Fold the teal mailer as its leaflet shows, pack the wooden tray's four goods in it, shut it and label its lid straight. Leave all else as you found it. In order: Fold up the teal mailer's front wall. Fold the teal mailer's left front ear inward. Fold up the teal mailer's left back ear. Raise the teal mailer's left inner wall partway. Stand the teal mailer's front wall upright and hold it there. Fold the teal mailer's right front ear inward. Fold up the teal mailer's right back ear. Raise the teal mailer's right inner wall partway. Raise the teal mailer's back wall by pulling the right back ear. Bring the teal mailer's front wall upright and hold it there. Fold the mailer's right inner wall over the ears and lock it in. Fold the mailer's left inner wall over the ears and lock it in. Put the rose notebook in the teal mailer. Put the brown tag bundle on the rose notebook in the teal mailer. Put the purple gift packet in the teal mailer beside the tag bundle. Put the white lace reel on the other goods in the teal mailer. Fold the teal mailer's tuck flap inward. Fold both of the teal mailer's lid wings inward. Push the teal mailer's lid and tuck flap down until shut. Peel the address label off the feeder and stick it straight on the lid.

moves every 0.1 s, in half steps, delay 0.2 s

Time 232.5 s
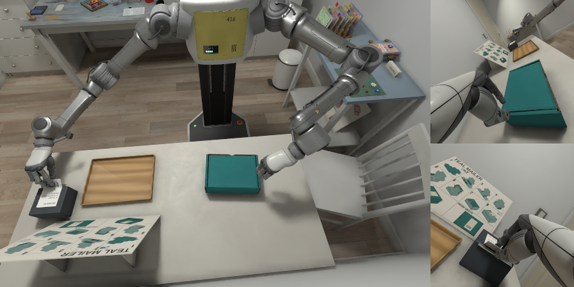C559 R331694320504582442506442419000t517541635i526555636m507556636r489544571e367664443 L547686327480598494590521539007t516465634i517433635m507452580r489457571e632622406

Rt501517494i497490496r500500497 Le491510492
Rt501516494r500500497
Rt501516494r500500497
Rt501516494r500501497
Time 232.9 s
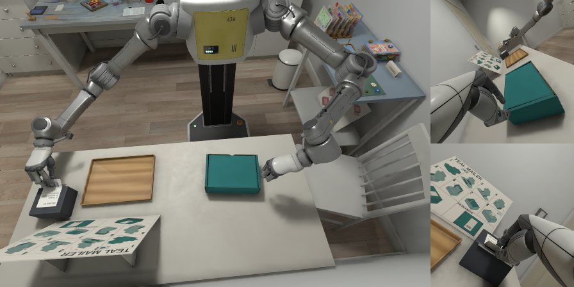C559 R331694320504582442506442419000t517542634i525554636m507555635r489544567e367664443 L550686325475597495594525523006t516465634i517433635m507452580r489457571e629626405

Rt501516494r500501497
Rt501516494m499492496r500501497
Rt501516494 L503500503
Rt501516494r500501498
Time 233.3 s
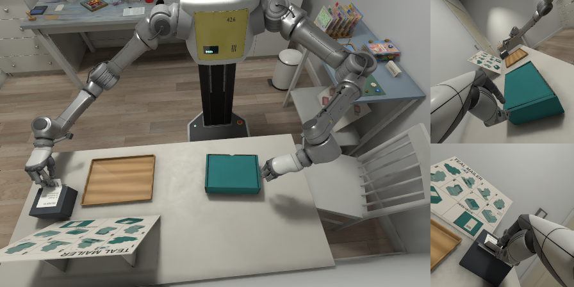C559 R331694320504582442506442419000t517542634i525554636m507555635r489544563e367664443 L550686325476597495594525523006t516465634i517433635m507452580r489457571e629626405

Rt501516494
Rt501516494r500502499
Rt501516494
R501496507t501516494
R500494516t501516494
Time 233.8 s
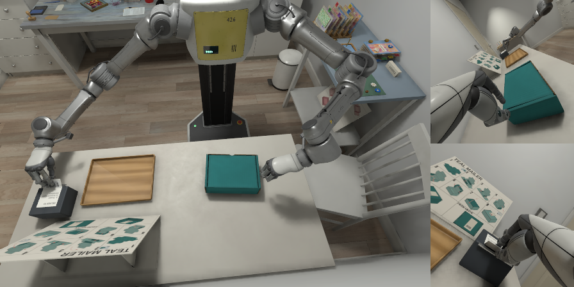C559 R331694320504582442506442419000t517542634i525554636m507554635r489546560e367664443 L550686325476597495594525523006t516465634i517433635m507452580r489457571e629626405

R500490526t501516494
R500484534t501516494
R498464541t500516494
R496434552t500516494
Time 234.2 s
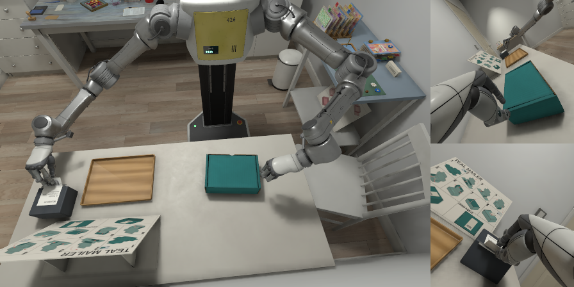C559 R330694323504582442506442419000t517543634i526555636m507555635r489547560e366664446 L550686325476597495594525523006t516465634i517433635m507452580r489457571e629626405

R507410549t500516494e466452559
R521402532t500516494
R550420516t500516494
R584454508t500516494 L503500500
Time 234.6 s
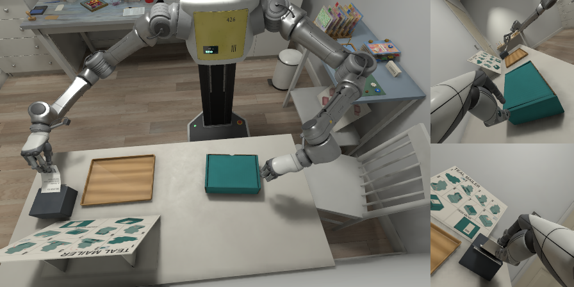C559 R330682332503582442505442419000t517543634i525554636m507554635r489547560e360657459 L550686325476597495594525523006t516465634i517433635m507452580r489457571e629626405

R606480506t500516494
R612492506t500516494
R612496506t500516494
R613498505t500516494
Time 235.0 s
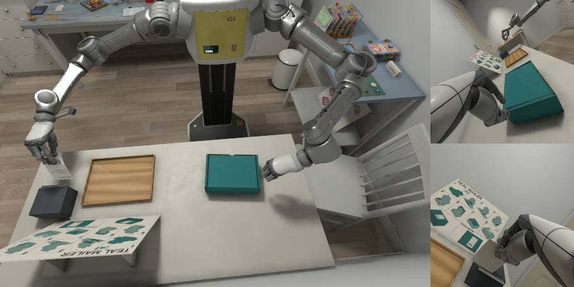C559 R346671334503582443505442418000t517543634i525554636m507554635r489547560e354645468 L550686325476597495594525523006t516465634i517433635m507452580r489457571e629626405

R616498505499498498500t500516494
R616500508494500499500t500516494e489392452
R613498508492500499500t500516494e498414444
R611498509490502498500t500516494
